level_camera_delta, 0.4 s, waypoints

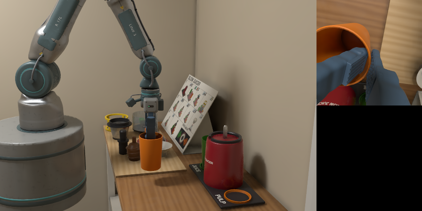R -29 450 1280, -1 100 -4, -5 4 100, 4. Camera 610, 0 25 97, 100 0 0

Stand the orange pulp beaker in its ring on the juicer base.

R561484437499446500496
